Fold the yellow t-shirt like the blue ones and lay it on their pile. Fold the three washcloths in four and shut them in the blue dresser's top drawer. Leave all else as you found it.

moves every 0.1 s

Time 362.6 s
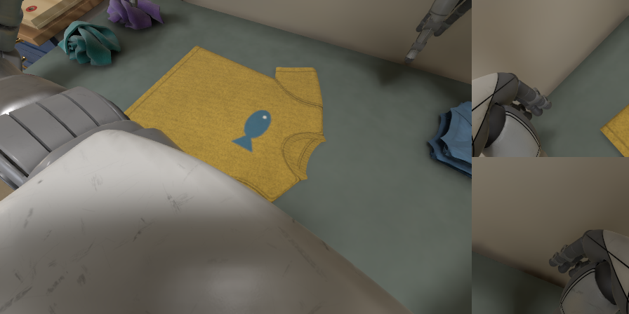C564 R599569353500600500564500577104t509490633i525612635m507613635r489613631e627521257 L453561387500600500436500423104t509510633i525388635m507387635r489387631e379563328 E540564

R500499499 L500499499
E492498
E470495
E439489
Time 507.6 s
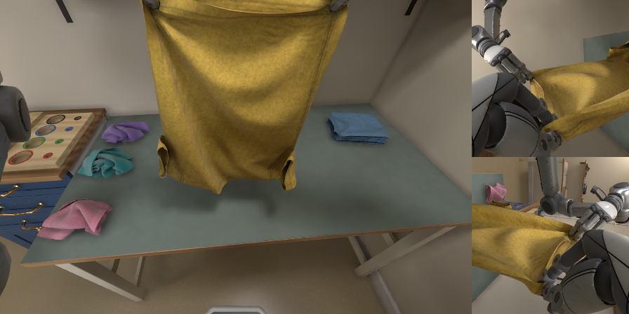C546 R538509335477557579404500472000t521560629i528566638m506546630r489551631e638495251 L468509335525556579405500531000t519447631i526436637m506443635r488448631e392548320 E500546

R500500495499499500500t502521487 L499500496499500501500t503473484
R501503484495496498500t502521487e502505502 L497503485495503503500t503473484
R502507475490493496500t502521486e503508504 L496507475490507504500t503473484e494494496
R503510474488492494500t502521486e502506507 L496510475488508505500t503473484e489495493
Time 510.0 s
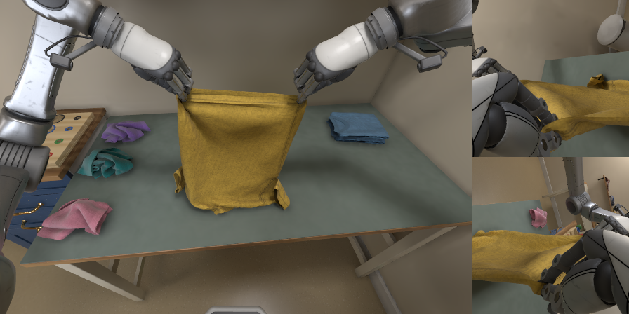C546 R540557355479584549408499461000t520560629i528566638m506546630r489551631e631500279 L467557356522584549409500541000t519447631i526437637m506443635r488448631e387573314 E500546

R501519523501504500500t502522486 L500519523501496500500t503473484
R500520523501504500500t502522486e491505518 L500520523501496500500t503473484
R500520523501504500500t502522486 L500520522500496500500t503473484
R500519523501504500500t502522486 L499520522500496500500t503473484
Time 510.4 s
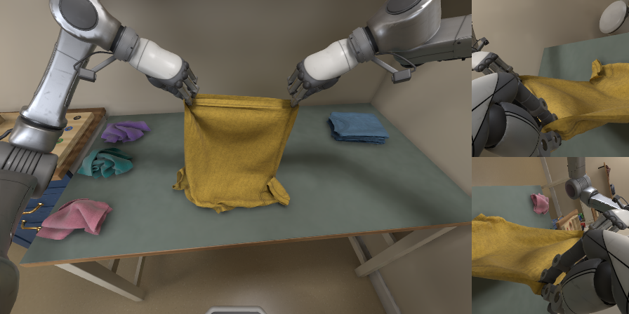C546 R541566365481584550406500466000t520560629i528566638m506546630r489551631e627502286 L467566366520584550407501536000t519447631i526436637m506443635r488448631e389578313 E500546

R500520522501504500500t502522486 L499520522501496500500t503473484
R500520522501504500500t502522486 L500520522501496500500t503473484
R500520523501504500500t502522486 L500520522501496500500t503473484
R500520523501504500500t502522486 L500520522500496500500t503473484
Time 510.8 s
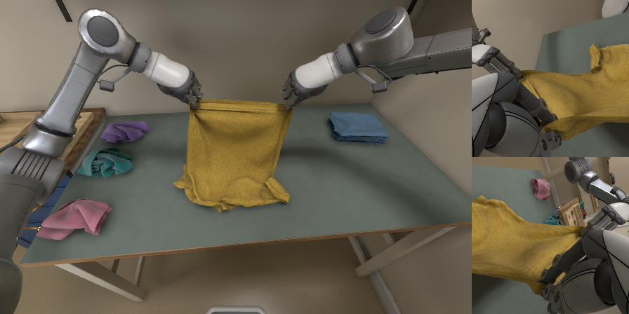C546 R541575375484584551404500471000t520560629i528566638m506546630r489551631e624507294 L467575376517584551405500531000t519447631i526436637m506443635r488448631e391581313 E500546

R500520523501504500500t502522486 L500520523500496500500t503473484
R500520523501504500500t502522486 L500520522501496500500t503473484
R501520522500505500500t502522486 L500520522501496500500t503473484
R500520522501505500500t502522486 L500520522501496500500t503473484
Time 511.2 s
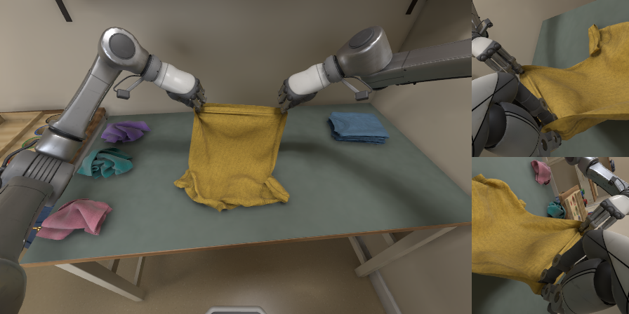C546 R541584385487585552403499477000t520560629i528566638m506546630r489551631e621513301 L468584386514584552403500526000t519447631i526436637m506443635r488448631e393584313 E500546

R500520523501504500500t502522486 L500520522501496500500t503474484
R500520523501504500500t502522486 L500520522501496500500t503474484
R500518521501504500500t502522486 L500519520500497500500t503473484
R501510512t502522486 L500510511500498500500t503473484
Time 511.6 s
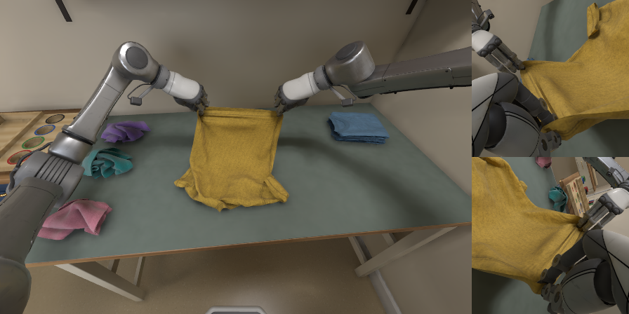C546 R541593394490584553402500481000t520560629i528566638m506546630r489551631e617520307 L468593395512585552402500522000t519447631i526436637m506443635r488448631e397587314 E500546

Rt502522486 L500501503t503474484
Rt502522486 Lt503474484
Rt502522486 Lt503474484
Rt502522486 L500499499t503474484
